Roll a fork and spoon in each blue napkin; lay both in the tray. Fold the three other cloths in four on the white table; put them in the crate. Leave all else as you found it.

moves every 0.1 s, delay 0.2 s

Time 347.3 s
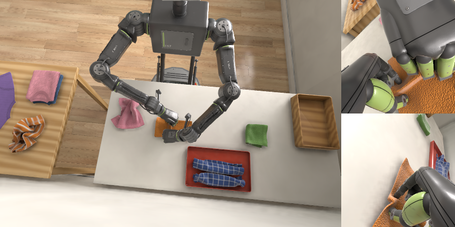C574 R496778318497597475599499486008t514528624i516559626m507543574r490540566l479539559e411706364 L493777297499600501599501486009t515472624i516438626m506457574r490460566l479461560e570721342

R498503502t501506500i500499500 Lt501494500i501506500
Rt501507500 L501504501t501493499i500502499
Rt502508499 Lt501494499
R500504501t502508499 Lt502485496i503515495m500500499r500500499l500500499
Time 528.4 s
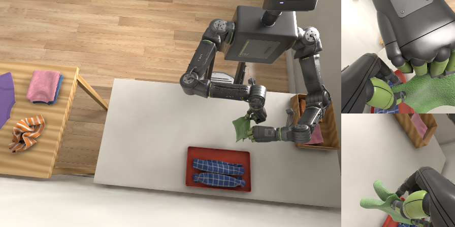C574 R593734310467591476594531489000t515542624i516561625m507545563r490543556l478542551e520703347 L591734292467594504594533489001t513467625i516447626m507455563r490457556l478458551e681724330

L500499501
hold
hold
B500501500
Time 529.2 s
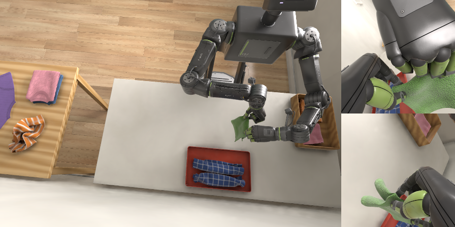C574 R593733311466591476594532489000t515541624i516561625m507545563r490543556l478542551e523703347 L591733292466594505593534489001t513466625i516447626m507455563r490457556l478458551e684725330

B494545500
B493552500
B493557500
B492561500
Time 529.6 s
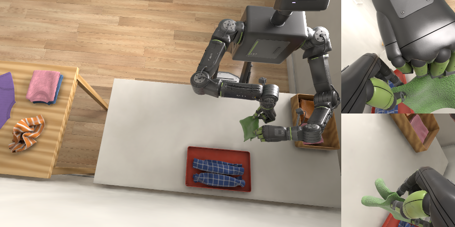C574 R608733311465591477594533489000t515541624i516561625m507545563r490543556l478542551e536702347 L605733292466594505593535489001t513466625i516447626m507455563r490457556l478458551e697725330

B492563500
B492564500
B492563500
B492559500
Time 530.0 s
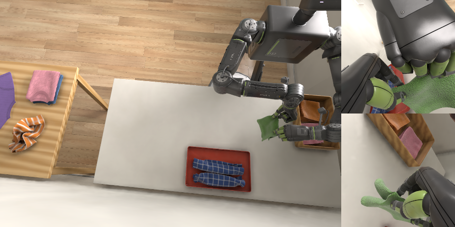C574 R637733311465591476594533489000t515541624i516560625m507545563r490543556l478542551e568703347 L635733292466594505593535489001t513466625i516447626m507455563r490457556l478458551e729725330

B493555501
B494548500
B495541500
B496532500
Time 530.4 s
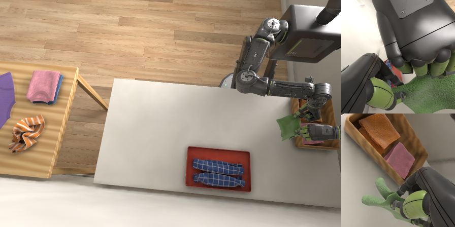C574 R660733311465591476594533489000t515541624i516560625m507545563r490543556l478542551e587703347 L658733292465594505593535489001t513466625i516447626m507455563r490457556l478458551e748725330

B498522500
B499511500
hold
hold
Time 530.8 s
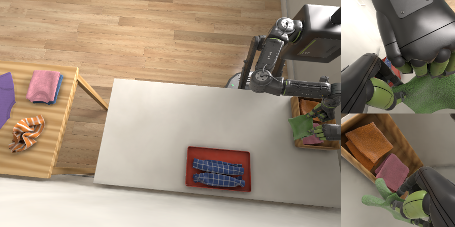C574 R675733311465591476594534489000t515541624i516560625m507545563r490543556l478542551e602703347 L673733292465594505593535489001t513466625i516447626m507455563r490457556l478458551e763724330

hold
hold
hold
hold
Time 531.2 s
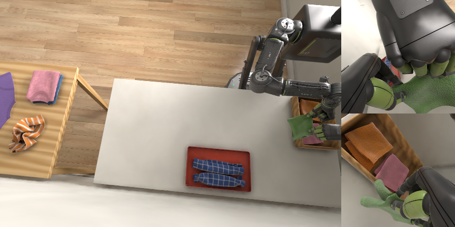C574 R675733311465591476594533489000t515541624i516560625m507545563r490543556l478542551e603703347 L672733292466594505593535489001t513466625i516447626m507455563r490457556l478458551e764725330

hold
hold
hold
hold
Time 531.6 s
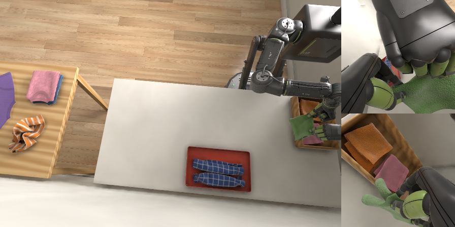C574 R675733311465591476594533489000t515541624i516560625m507545563r490543556l478542551e603703347 L673733292465594505593535489001t513466625i516447626m507455563r490457556l478458551e764725331

hold
hold
hold
hold
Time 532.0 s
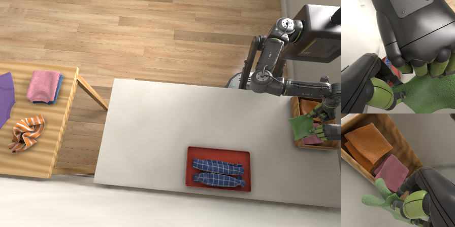C574 R675733311465591476594533489000t515541624i516560625m507545563r490543556l478542551e603703347 L673733292466594505593535489001t513466625i516447626m507455563r490457556l478458551e764725330

hold
hold
hold
hold
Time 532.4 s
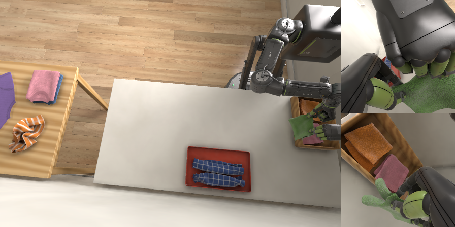C574 R675733311465591476594533489000t515541624i516560625m507545563r490543556l478542551e603703347 L673733292466594505593535489001t513466625i516447626m507455563r490457556l478458551e764725330

R497502501500500501500 L498502501500500501500
R495506501500500503500 L495506501500500503500
R492512501500500504500 L492512501500500504500
R491515501500500505500 L491516502500501505500
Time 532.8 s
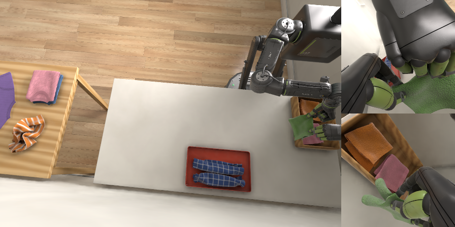C574 R675734311465591476594534489000t515541624i516560625m507545563r490543556l478542551e603703347 L673734292465594505593535489001t513466625i516447626m507455563r490457556l478458551e764725331

R494518501501500504500 L494518501500501504500
R501519501501500503500 L500519501500500503500
R509516501 L508516501
R514513500 L515513500
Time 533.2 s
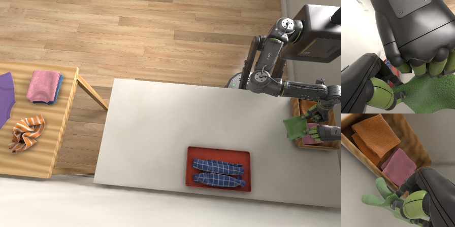C574 R671741311459588478591540489000t515541624i516560625m507545563r490543556l478542551e602706348 L669741292459591505590541489001t513466625i516447626m507455563r490457556l478458551e762732333

R518509500 L518509500
R519507499499500499500 L519507499500500499500
R520505499 L520506499
R519505499500500499500 L520505499500500499500
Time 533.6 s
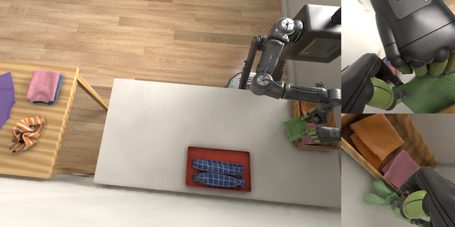C574 R676746311458588478591541490000t515541624i516560625m507545563r490543556l478542551e606708346 L674746292458591505590542489000t513466625i516447626m507455563r490457556l478458551e766735335

R520505500500500499500 L519505500
R519506500499500498500 L519505500500501499500
R519506500 L519506499500500498500
R518507499500500498500 L519507499500500498500
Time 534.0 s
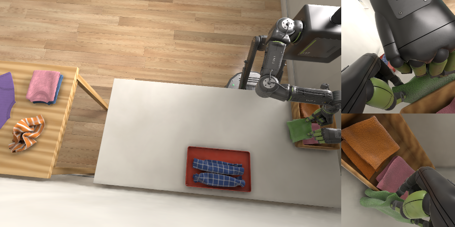C574 R686750309460589477591539489000t515541624i516560625m507545563r490543556l478542551e614710343 L684750291460591505591541489001t513466625i516447626m507455563r490457556l478458551e772736337

R518507499500500498500 L518507500500500498500
R518508499499500498500 L518508499500500497500e510497503
R518508500499500497500 L518508499
R517508500 L517508500500500498500
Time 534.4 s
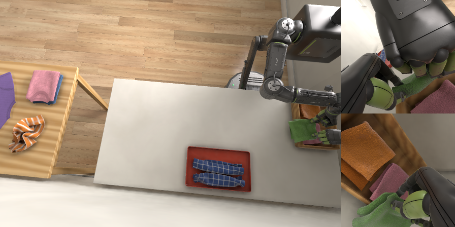C574 R693753308462590477592537489000t515541624i516560625m507545563r490543556l478542551e619712342 L691753290462592505592538489001t513466625i516447626m507455563r490457556l478458551e775736339

R513506500500500498500 L514507500499500498500
R510504500 L509504500
R504502500499500499500 L504501500500500499500
hold
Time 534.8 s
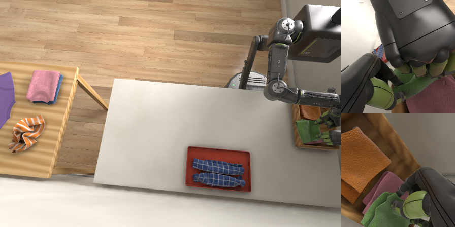C574 R701756308464590477593534489000t515541624i516560625m507545563r490543556l478542551e625714341 L699757289465594504593535489001t513467625i516447626m507455563r490457556l478458551e779736341

hold
L499499502
hold
hold
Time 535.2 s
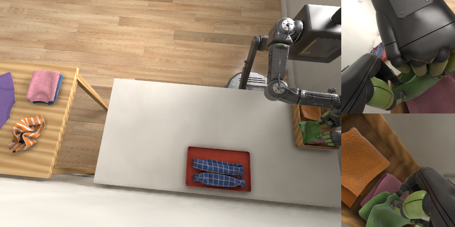C574 R702757307465591476594533489000t515541624i516560625m507545563r490543556l478542551e625715341 L700757288466594504593535489001t513467625i516447626m507455563r490457556l478458551e780736341

R499499502
R498499502
hold
hold
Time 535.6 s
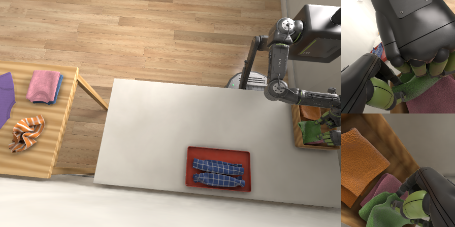C574 R702757308465591476594533489000t515541624i516560625m507545563r490543556l478542551e625715341 L700757289466594504593535489001t513467625i516447626m507455563r490457556l478458551e780736341

hold
R501500501 L500499501
R503501501 L502500500
R504501501 L504501500
R504501500500500499500 L505502501
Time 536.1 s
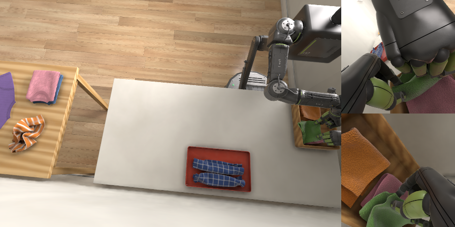C574 R702758307465591476594533489000t515541624i516560625m507545563r490543556l478542551e625715341 L700757288466594504593535489001t513467625i516447626m507455563r490457556l478458551e780736341

R504502500 L504502501
R504502501 L504501501500501499500
R504501501 L504501501
R504501501 L504501501
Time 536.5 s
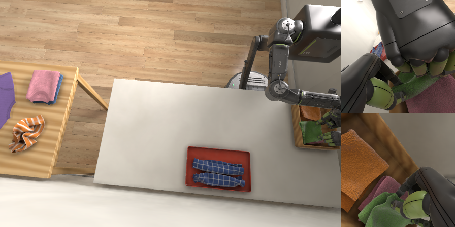C574 R704759307466591476594532489000t515542624i516560625m507545563r490543556l478542551e627716341 L702759288466594504593535489001t513467625i516447626m507455563r490457556l478458551e781736341

R504501501500500499500 L504502501
R504502500 L504502500
R504501500 L504502500
R504502501e505498499 L504501501499500499500
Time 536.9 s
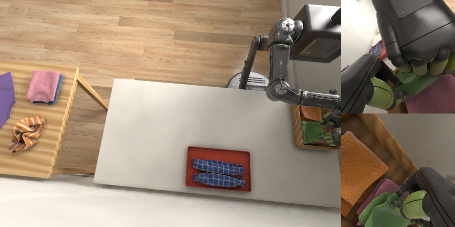C574 R707760307466591476594532489000t515542624i516560625m507545563r490543556l478542551e629716340 L704760288466594504593534488001t513467625i516447626m507455563r490457556l478458551e782736342

R504502501 L504501501
R504501501500499499500 L504502501
R504501501 L504502500
R504502500500500499500 L504501500500500499500
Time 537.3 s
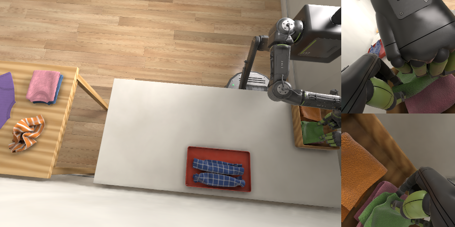C574 R709761307467591476594532489000t515542624i516560625m507545563r490543556l478542551e631716340 L706761288467594504594533488001t513467625i516447626m507455563r490457556l478458551e783736342

R504502500 L504501501
R504502501500500499500 L504502501500500499500
R504502501 L503502501500500499500
R503502501500500499500 L503502501
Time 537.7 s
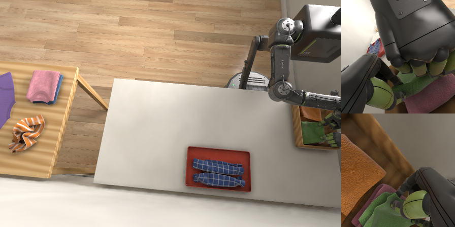C574 R711762306468592476595531489000t515542624i516561625m507545563r490543556l478542551e632717340 L709762287468595504594532488001t513467625i516447626m507455563r490457556l478458551e783736343

R503503501500500498500 L504502501500500499500
R503503501 L504502500500500498500
R504502500499500499500 L504502500
R504502500499500499500 L503502501499500499500
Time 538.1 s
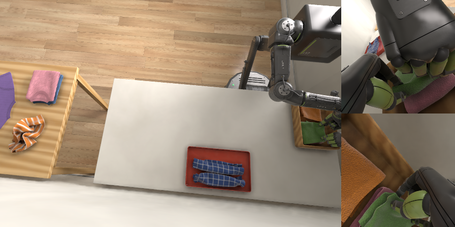C574 R713764306470592477595529490000t515542624i516561625m507545563r490543556l478542551e633719340 L711764287470595504595530488001t513467625i516447626m507455563r490457556l478458551e784736343

R504502501500500498500 L504503501499500499500
R503502501500500498500 L503502501500500498500
R503502501 L503502501
R502502501 L502501500
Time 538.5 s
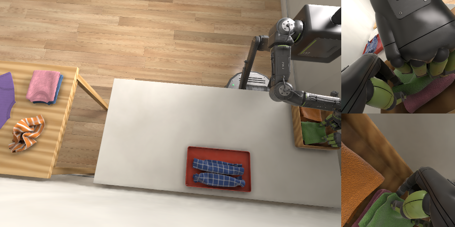C574 R715765306471593476596527489000t515542624i516561625m507545563r490543556l478542551e634719340 L712765287471596503595529488001t513467625i516447626m507455563r490457556l478458551e785737344

R501500501500500499500
hold
hold
hold
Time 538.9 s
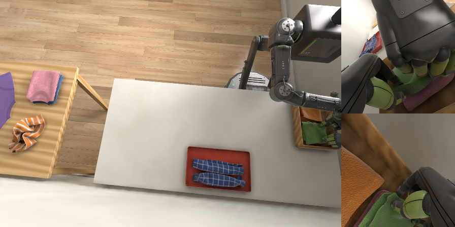C574 R716766306472593476596526489000t515542624i516561625m507545563r490543556l478542551e635720341 L713766287472596504595528488001t513467625i516447626m507455563r490457556l478458551e785737344

hold
hold
L498499501
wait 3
R496494501 L497493502499500499500
R493487502499500499500 L494487502499500498500
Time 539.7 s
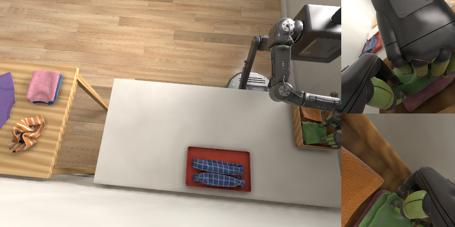C574 R716766306472593476596526489000t515542624i516561625m507545563r490543556l478542551e635720341 L713766287472596504595528488001t513467625i516447626m507455563r490457556l478458551e785737344

R490480502499501498500 L491479502500500498500
R488475502499501497500 L489474503500500497500
R489472502499500496500 L489472503499500495500e497483490
R490471502499500495500 L490472502499500494500
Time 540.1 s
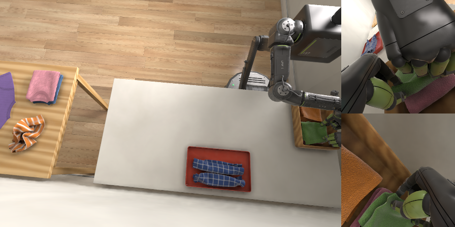C574 R714762306473593475596525489000t515542624i516561625m507545563r490543556l478542551e632719341 L711761287474596503596526488001t513467625i516447626m507455563r490457556l478458551e784735342

R492471502500500493500 L493470501499500493500
R494470502500500492500 L494470502499500493500
R497470501499500492500 L496470501499500492500
R500471501499500491500 L499471501499500491500
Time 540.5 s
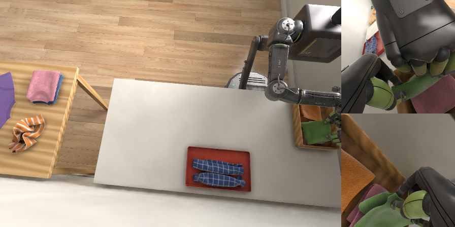C574 R710750307481595474598517488000t515542624i516561625m507545563r490543556l478542551e625715341 L708750288482598502598518488001t513467625i516447626m507455563r490457556l478458551e782727338

R504472500499500490500 L504471501499500490500
R508473500499500489500 L509473501499500489500
R513476500499500489500e502497499 L514476500499500488500
R518482499499500489500 L518481499499500488500
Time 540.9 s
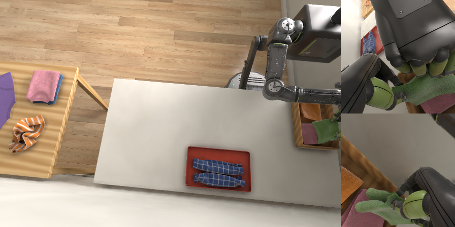C574 R711736306495596472599502488000t515542624i516561625m507545563r490543556l478542551e622713341 L709736288497600500599503488001t513468625i516448626m507455563r490457556l478458551e779716333

R523488499499500489500 L522488499499500489500
R525494499499500489500 L525494498499500490500
R526498498499500490500 L526498498499500491500
R526499498499500491500 L526498499499500491500t504474490
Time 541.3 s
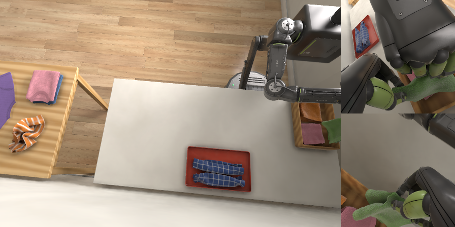C574 R719730306509595471599487488000t515543624i516561625m507545563r490543556l478542551e624714341 L717730287512599498599488488002t513468625i517448626m507455563r490457556l478458551e779710332

R526501499498501490500 L526500499499500490500e507492503
R525503499498501490500 L525502499499500490500e507492503
R523508499499500490500 L523508499499500490500e506497503
R520513499499500491500 L520513499500500491500e506501504
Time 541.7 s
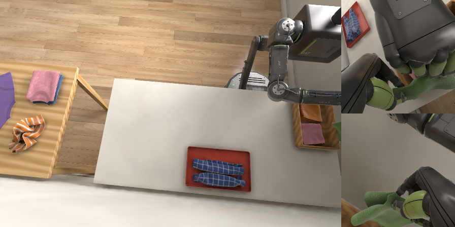C574 R731730304522593469596474488000t514543624i516562626m507545563r490543556l478542551e630718341 L729730285525597496596475488002t513469625i517449625m507455563r490457556l478458551e782707333

R515514500499500493500 L515513500500500493500
R509511500499500495500 L510510500499500495500
R504505501 L504505501
L500501502
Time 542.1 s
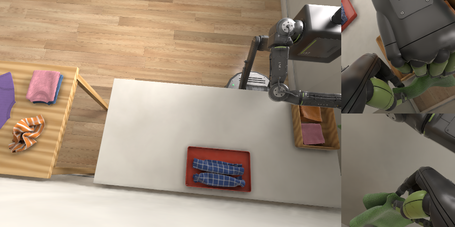C574 R741735303533589468592462489000t514543624i516562626m507545563r490543556l478542551e635726342 L738735284537593496592463489002t513470625i517450625m507455563r490457556l478458551e785706335

hold
hold
hold
hold
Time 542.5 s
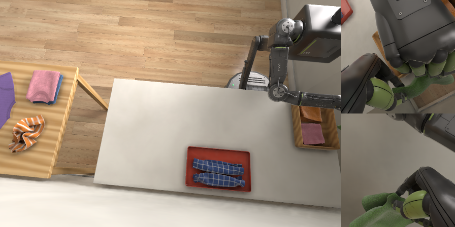C574 R742737303535588468591460489000t514543624i516562626m507545563r490543556l478542551e635727343 L740736284539592495591461489002t513470625i517450625m507455563r490457556l478458551e786707335

hold
hold
hold
hold
